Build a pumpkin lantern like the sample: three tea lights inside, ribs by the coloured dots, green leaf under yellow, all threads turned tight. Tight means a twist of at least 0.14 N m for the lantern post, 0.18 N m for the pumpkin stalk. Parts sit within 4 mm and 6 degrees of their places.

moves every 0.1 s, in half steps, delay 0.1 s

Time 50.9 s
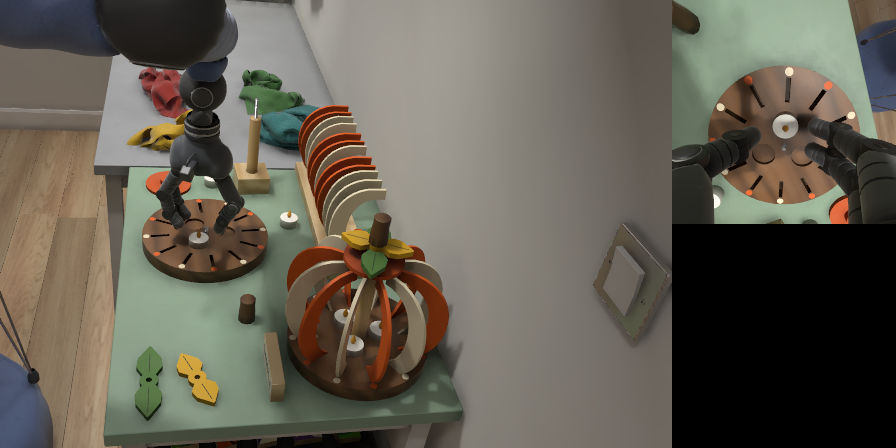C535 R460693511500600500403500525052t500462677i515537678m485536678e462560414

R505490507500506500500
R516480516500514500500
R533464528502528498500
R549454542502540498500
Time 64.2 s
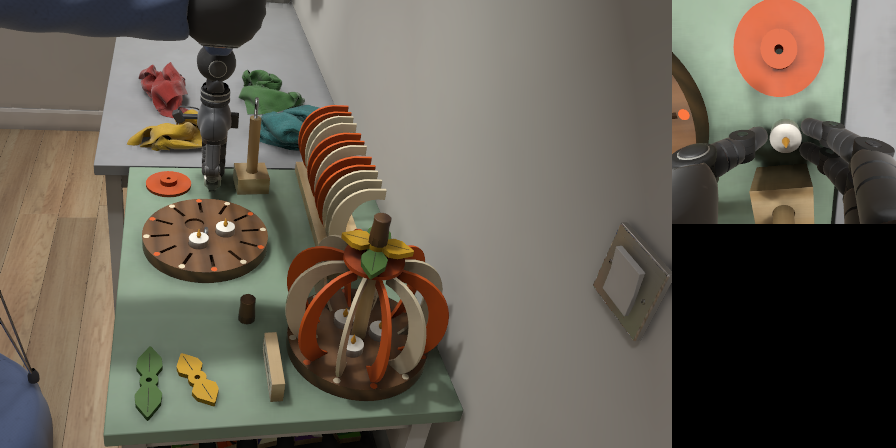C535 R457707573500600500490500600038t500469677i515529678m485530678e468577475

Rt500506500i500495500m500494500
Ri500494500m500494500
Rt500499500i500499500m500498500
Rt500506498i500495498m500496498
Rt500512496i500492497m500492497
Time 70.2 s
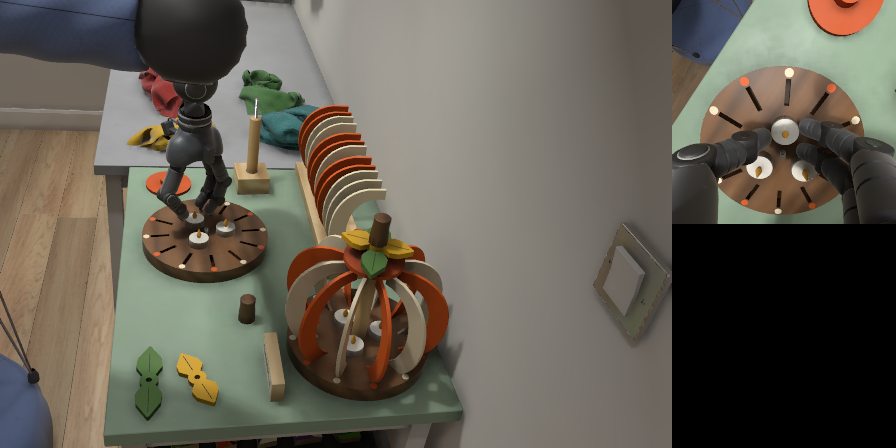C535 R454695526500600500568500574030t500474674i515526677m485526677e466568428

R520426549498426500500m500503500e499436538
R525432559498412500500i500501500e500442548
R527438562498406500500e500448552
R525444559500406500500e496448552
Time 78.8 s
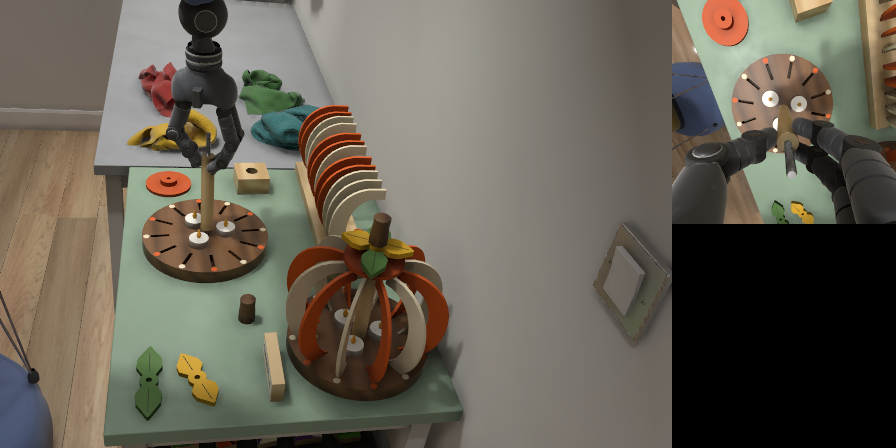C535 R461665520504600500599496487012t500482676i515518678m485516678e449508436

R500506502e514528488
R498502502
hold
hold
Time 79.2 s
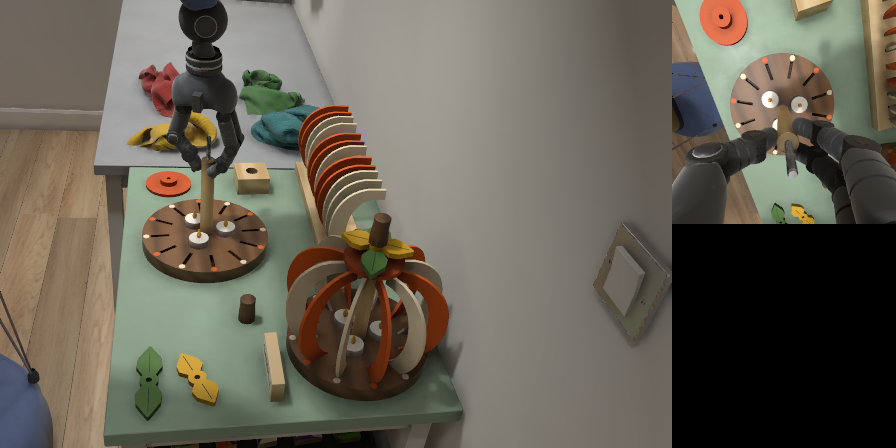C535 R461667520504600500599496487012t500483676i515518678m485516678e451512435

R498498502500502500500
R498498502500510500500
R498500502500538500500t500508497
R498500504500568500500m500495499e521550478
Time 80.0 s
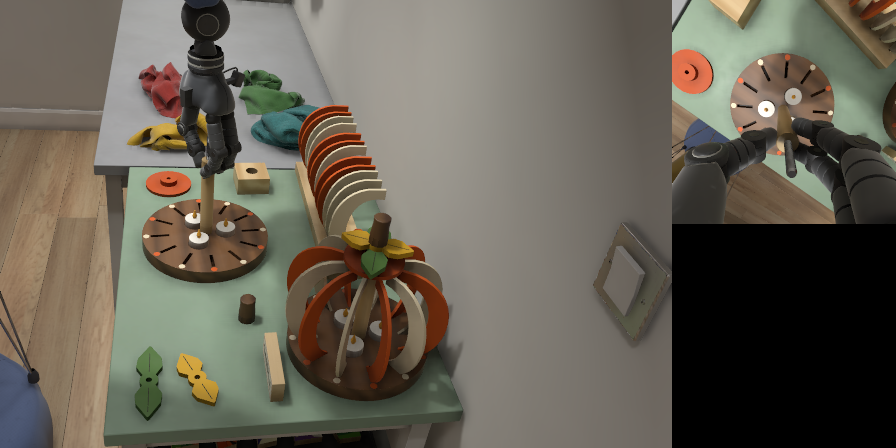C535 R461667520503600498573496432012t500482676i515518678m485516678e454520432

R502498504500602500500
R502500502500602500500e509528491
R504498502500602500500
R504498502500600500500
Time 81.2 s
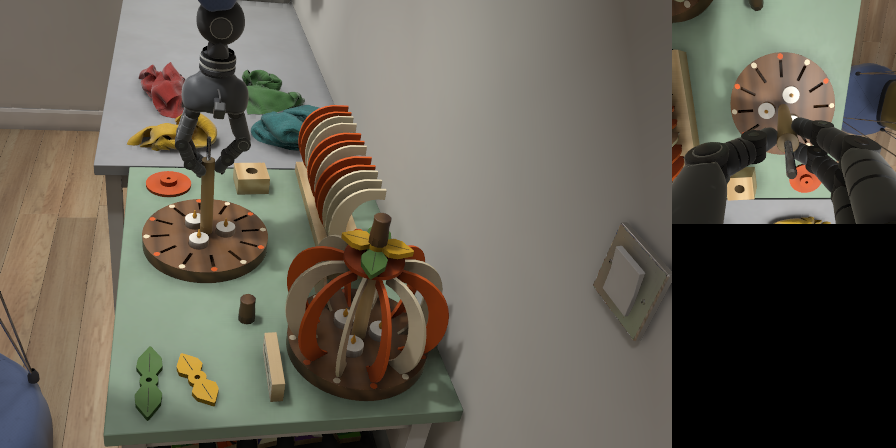C535 R463667520496600499401496485012t500482676i515518678m485516678e458536423

R498498498500592500500e501520478
R498498496500594500500
R496498498500596500500
R496498498500598500500e500524480
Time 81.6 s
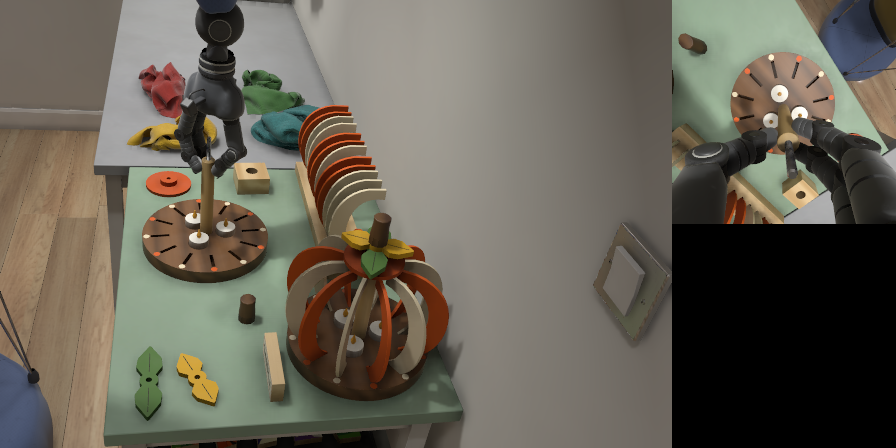C535 R463667519497600502420496559012t500483676i515518678m485516678e458539419

R496498498500598500500
R494498499500598500500e500518482
R494498499500594500500
R494498499500594500500
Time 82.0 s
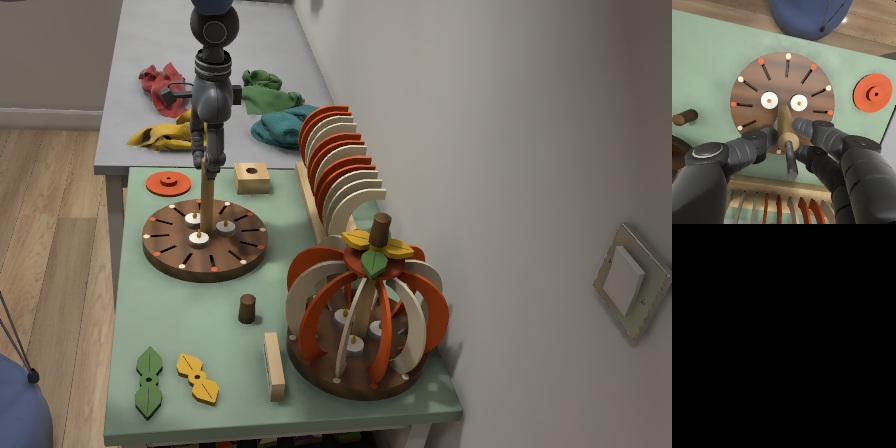C535 R462667519498600503470496595012t500483676i515518678m485516678e459543415

R494498501500594500500e503518492
R494498501500594500500
R494498501500592500500e502514498
R496498502500592500500
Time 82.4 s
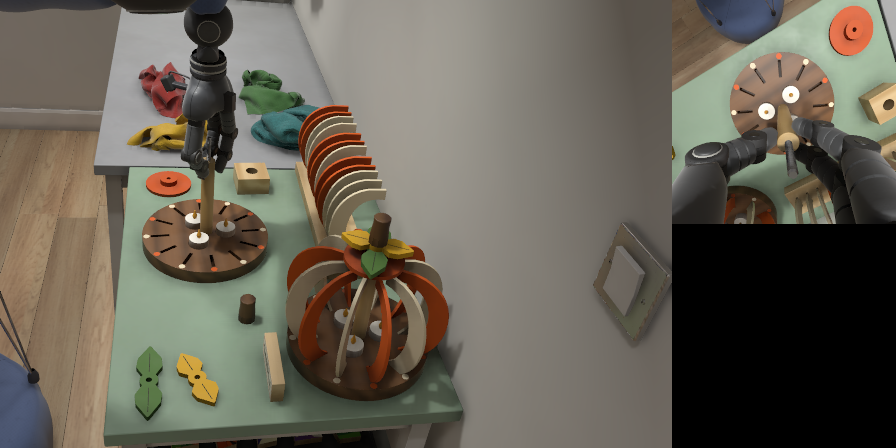C535 R461667519501600503545496589012t500483676i515518678m485516678e459546414

R496498503500590500500t500507498i500492497m500495498e502500502
R496498503500578500500e501490508
R496498503500558500500
R498498502500530500500
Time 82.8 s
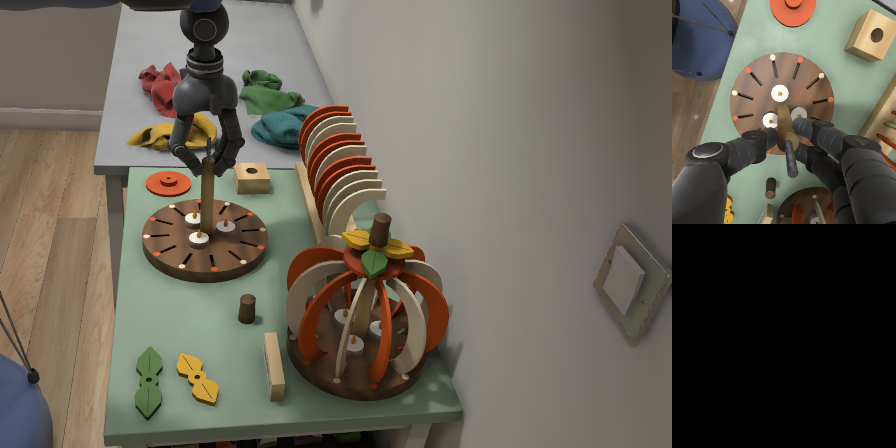C535 R461667519503600502586496552012t500482677i515518678m485516678e460546416

hold
hold
Rt500506497
R498498502500492500500t500503499i500497499m500498499
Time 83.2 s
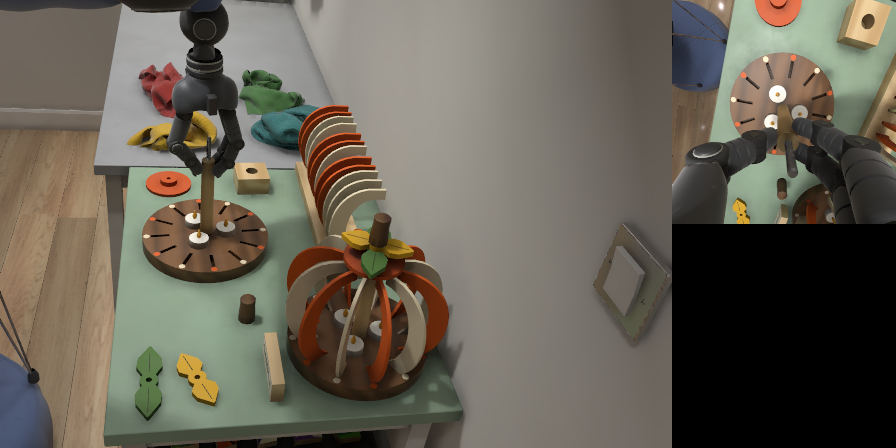C535 R461667519503600502592496540012t500482677i515518678m485516678e460547416

R498498500500466500500t500499500i500501500m500501500
R500498500500438498500t500498500i500502500m500502500e495492493
R500498500498418498500t500497500i500503500m500503500
R500498500498410500500t500496500i500503500m500504500e496488498
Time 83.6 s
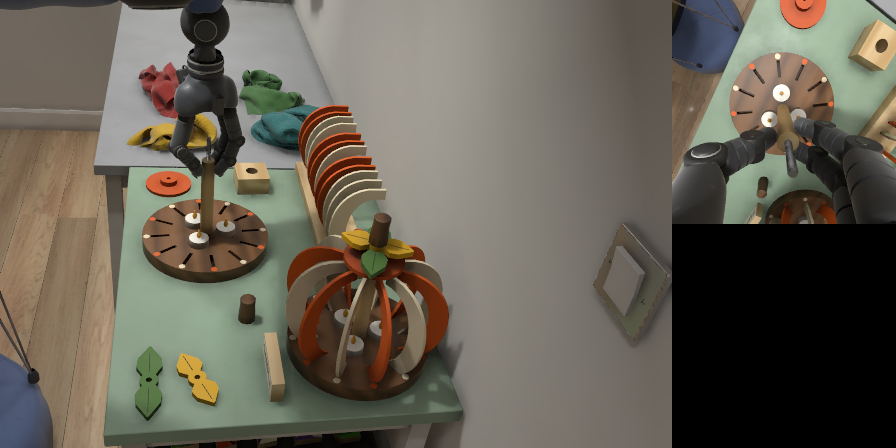C535 R461667519503600503575496566016t500480677i515520679m485517678e459546415

R500496502498408500500t500495500i500505500m500507500
R500496502498406500500i500504499e498490500
R500498502498404500500i500501500m500503500e498488502
R500498502498404500500i500499500
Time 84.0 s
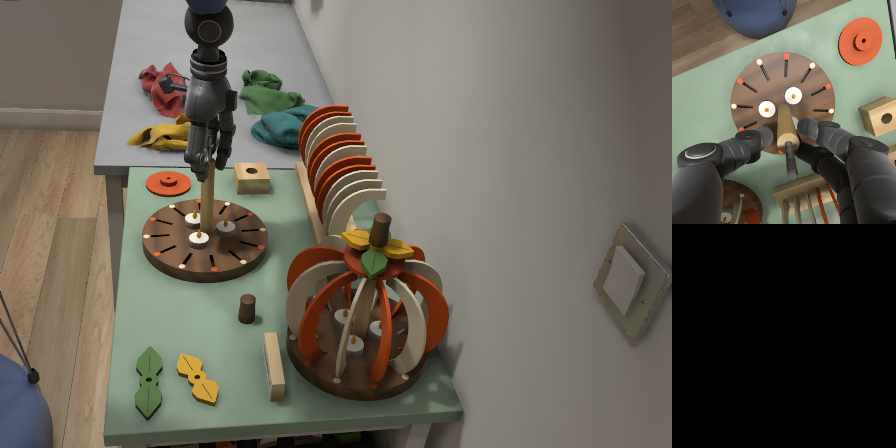C535 R462667519501600503525497597025t500476677i515524679m485523678e459543416

R500498502498404500500e497482506
R500498502498402500500
R502496504498402498500
R500498504498402498500e499482512
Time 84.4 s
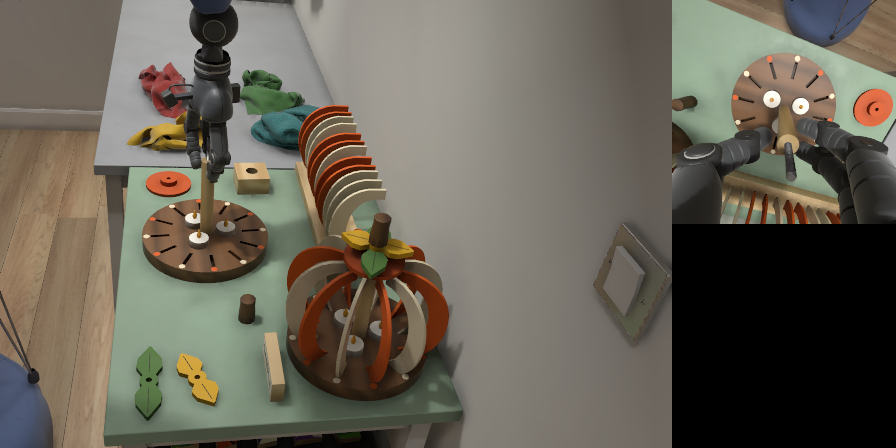C535 R462667519499600502448498585026t500475677i515524678m485524678e458539418

R500498504498402498500
R499496506498404498500e498482514
R498498504498404500500e498482514
R498498504500402500500
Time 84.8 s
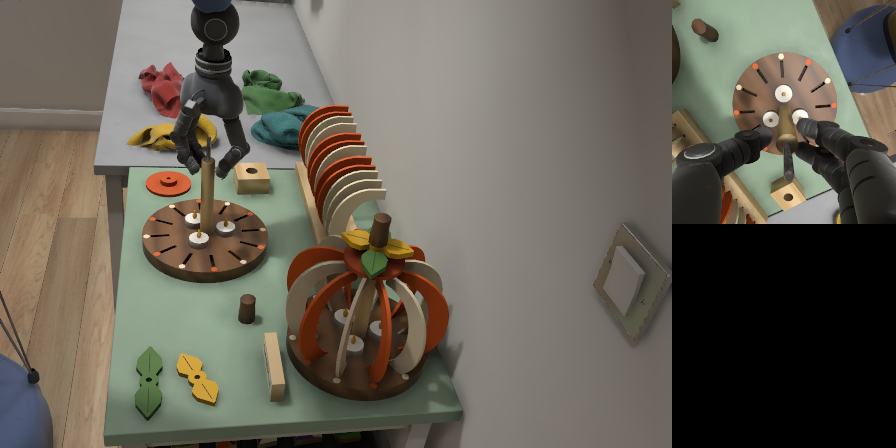C535 R462667519499600500407499538026t500475677i515524678m485524678e458534422

R498496504500402498500e495478511
R496498503500404498500
R495496505500402498500e495480511
R496498503500402498500
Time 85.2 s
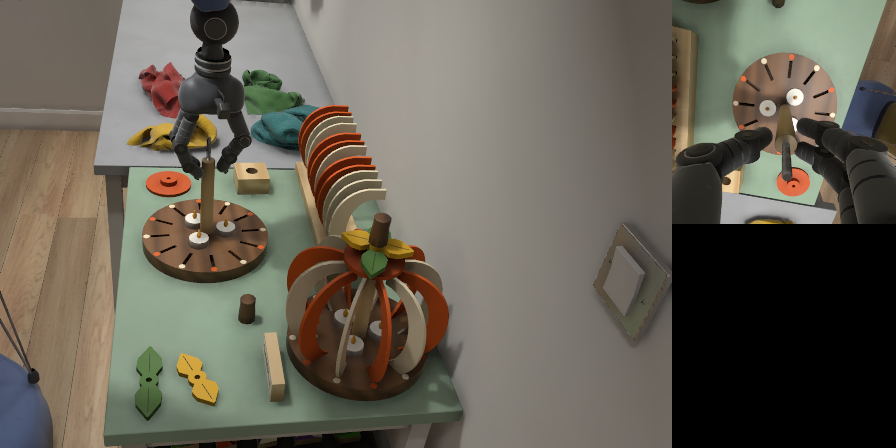C535 R462667520499600500409499459026t500475677i515524678m485524678e457529425

R496496502500402498500e493480507
R496498502500404500500
R496498502500404500500e495482509
R496498503500402498500
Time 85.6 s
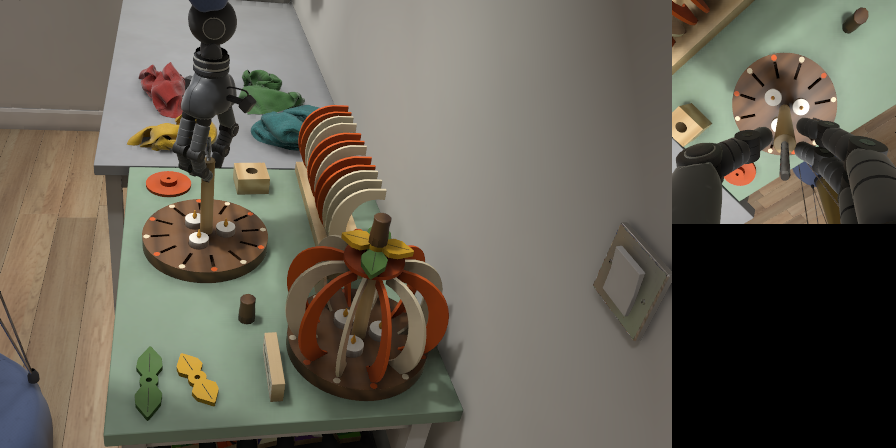C535 R462667520500600500459500409026t500475677i515524678m485524678e455525427

R496496502500404498500
R496496502500404500500e493482511
R496498500498402500500
R494498501498402500500
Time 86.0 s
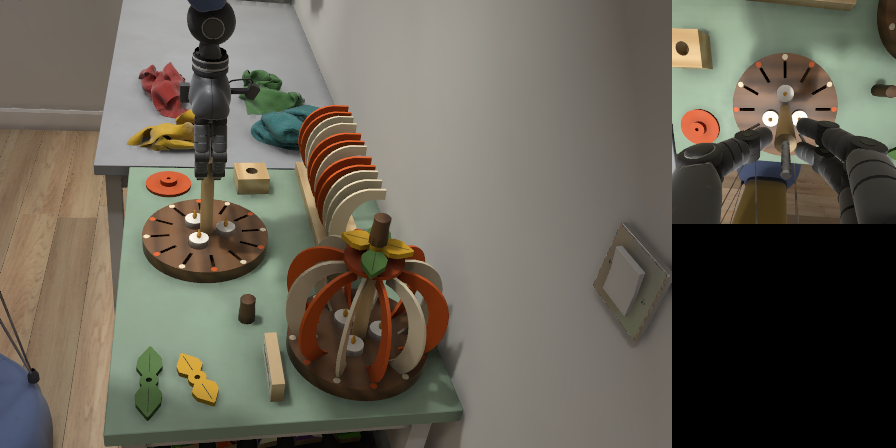C535 R462667520500600500529500404026t500475677i515524678m485524678e454520430

R494498501500402500500e493482511
R496498500500402500500
R496496500500402500500
R496498500500404500500e493480511
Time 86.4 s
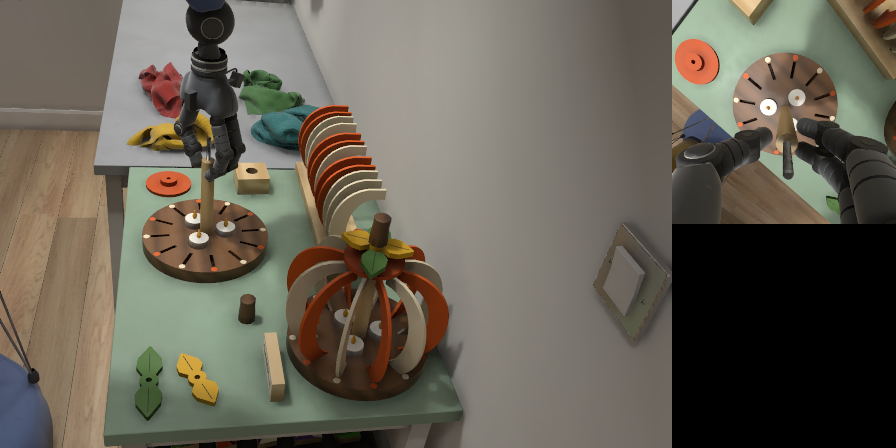C535 R461667520500600500585500447026t500475677i515524678m485524678e452515433

R498496500500418500500
R498496500500438498500
R498498502500464500500
hold
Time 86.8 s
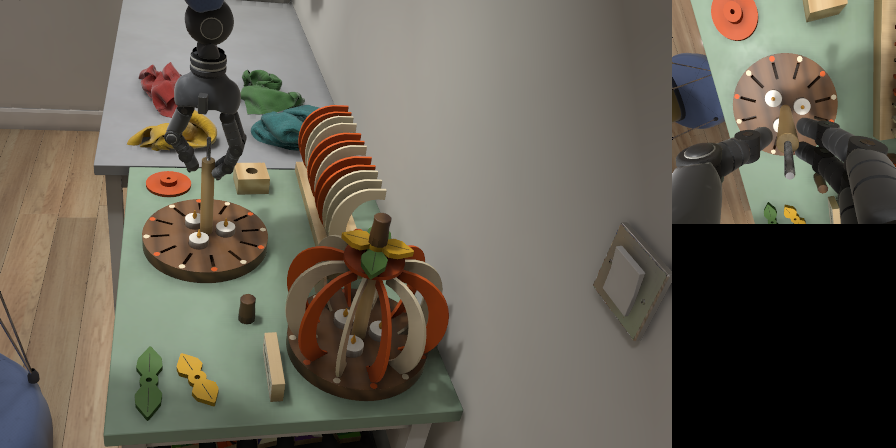C535 R461667520500600500600500499026t500475677i515524678m485524678e450511435

hold
hold
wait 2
R496498502
hold
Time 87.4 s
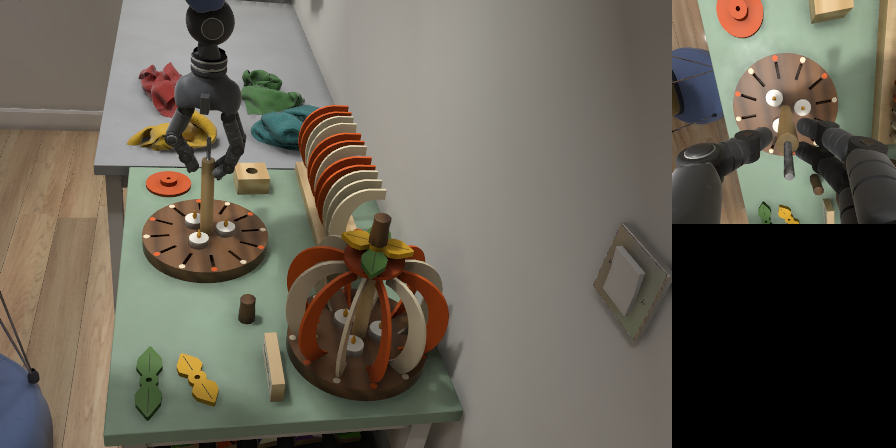C535 R461667520500600500600500501026t500475677i515524678m485524678e450511436

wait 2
Rt500505500i500494500m500495500
hold
Rt500505500i500494500m500495500
Rt500505500i500499500m500495500
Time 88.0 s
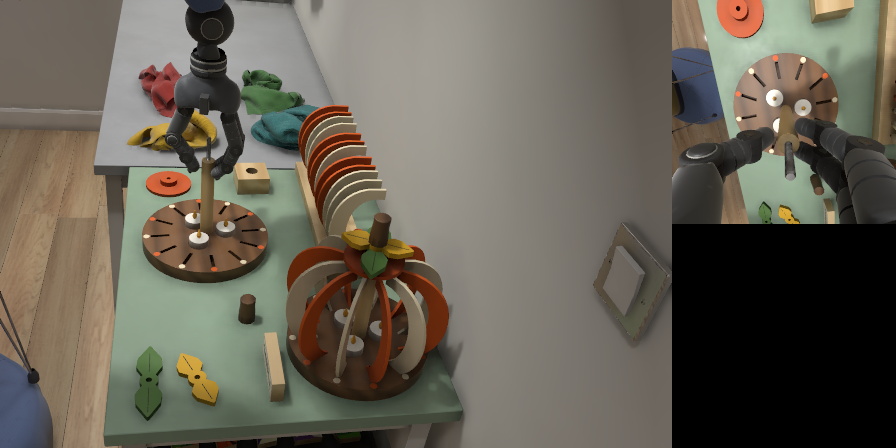C535 R461667520500600500600500501020t500478677i515520679m485521678e451511436

Rt500505500i500499499m500495500
Rt500501500i500498499m500499500
Rt500503498i500495498m500497498
Rt500505498i500493498m500495498
Rt500505498m500495498
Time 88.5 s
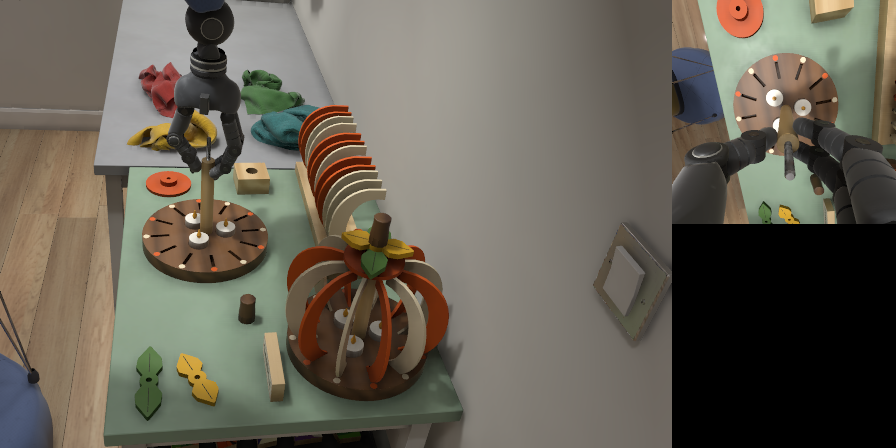C535 R461667520500600500600500501014t500482677i515519678m485518678e450511436

R496496502t500505498
hold
R496496502500504498500t500506498i500493498m500495498
R498496502500522498500m500494498
R498496504500554500500t500507498i500492498
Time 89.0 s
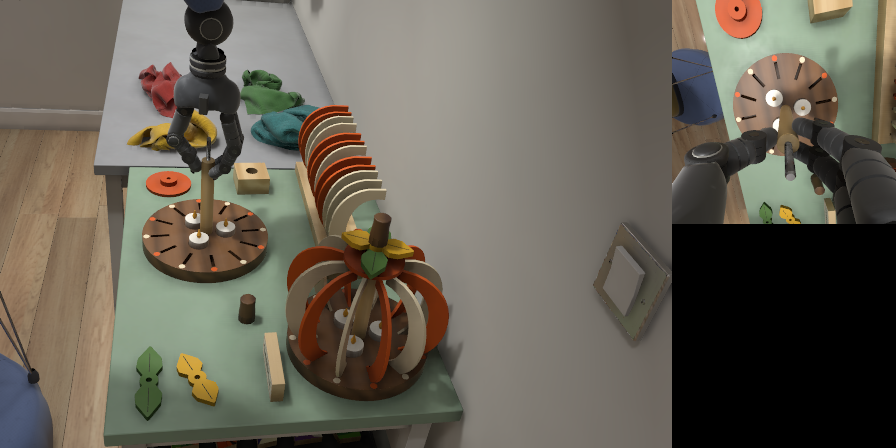C535 R461667520501600500600499498013t500482676i515518678m485518678e450511436

R498496504500580502500e520550468
R500496504500592500500t500506498i500493498
R500496504500598500500t500507497
R500496504500598500500
